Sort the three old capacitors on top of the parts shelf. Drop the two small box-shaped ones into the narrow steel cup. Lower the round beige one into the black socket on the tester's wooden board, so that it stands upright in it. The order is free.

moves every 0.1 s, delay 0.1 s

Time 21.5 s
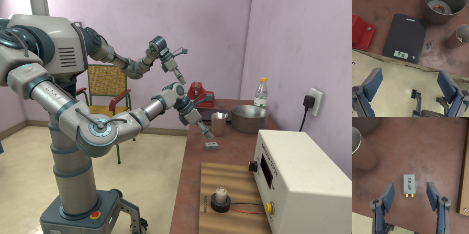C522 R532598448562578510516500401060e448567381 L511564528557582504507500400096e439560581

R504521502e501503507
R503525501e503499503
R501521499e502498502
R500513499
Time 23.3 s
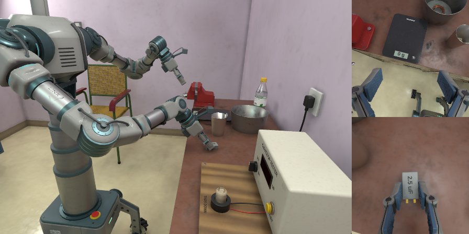C522 R534611449562578509515500401029e448568383 L511564528557582504507500400096e439560581

hold
hold
R499490500
R499479501
R501464505
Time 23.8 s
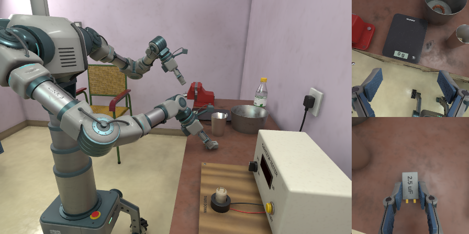C522 R534609450562578509515500401029e448567383 L511564528557582504507500400096e439560581

R503452511
R507446522
R511449532e527466525
R514457541e527463535
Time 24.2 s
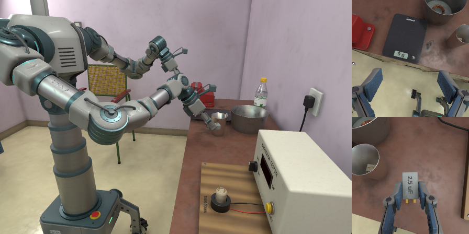C522 R537589457562578510515500401029e454560386 L511564528557582504507500400096e439560581

R515467547e523465543
R514486545e515473544
R512502537e508481539
R507511522501499499500e504489524
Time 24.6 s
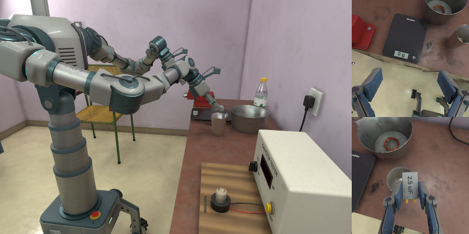C522 R543579477562578509515499401029e464545403 L511564528557582504507500400096e439560581

R502513508e501498510
hold
R498502498
hold
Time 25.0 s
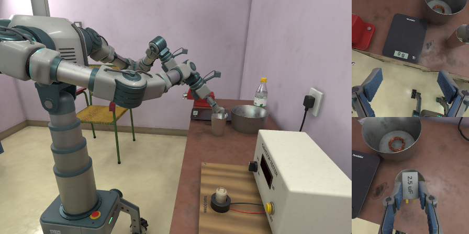C522 R545583481562578510515500401029e464543409 L511564528557582504507500400096e439560581

hold
R503502501
R507505502
R505508501
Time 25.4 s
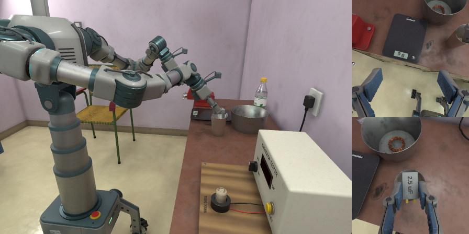C522 R546585481562578510515500401029e464543410 L511564528557582504507500400096e439560581

R502508500
R500504499
R498500499500500500531
hold
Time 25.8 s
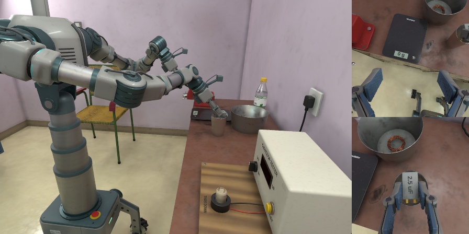C522 R548588482562578510515500401029e464544412 L511564528557582504507500400096e439560581

hold
hold
hold
hold
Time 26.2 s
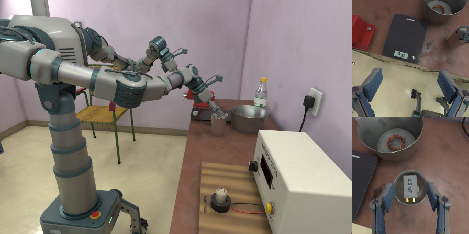C522 R547588482562578510515500401060e464544412 L511564528557582504507500400096e439560581

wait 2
R499489499500500500536
R496478499
R484466496500500501500
R470460491500500503500
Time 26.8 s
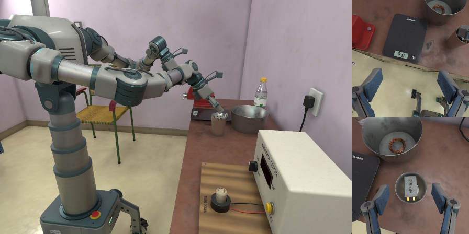C522 R545580481562578510516500401093e465541409 L511564528557582504507500400096e439560581

R460465488500500504500
R456475487499500504500
R466484490499501504500
R480488494
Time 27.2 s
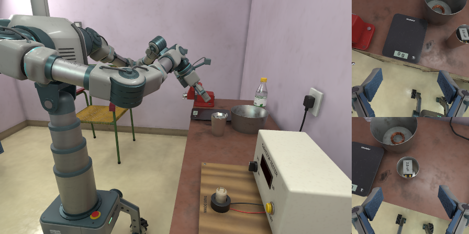C522 R528568476558581509516500401096e465539398 L511564528557582504507500400096e439560581

R490493498
hold
hold
hold
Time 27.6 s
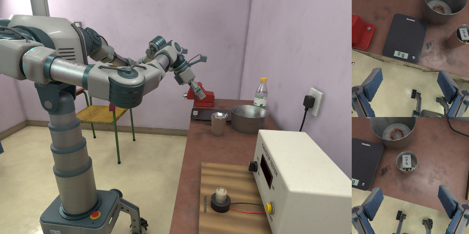C522 R526567476557582509515500401096e466539398 L511564528557582504507500400096e439560581

hold
hold
hold
hold
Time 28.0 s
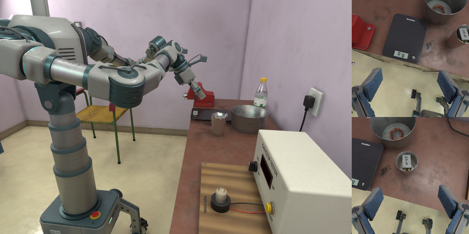C522 R526567476557582508515500401096e466539398 L511564528557582504507500400096e439560581

hold
hold
hold
hold
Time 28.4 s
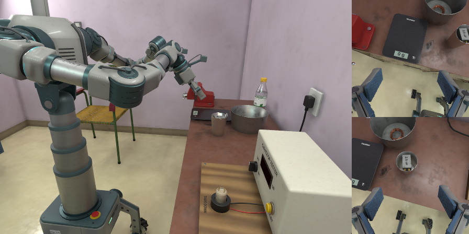C522 R526567476557582508515500401096e466539398 L511564528557582504507500400096e439560581

done
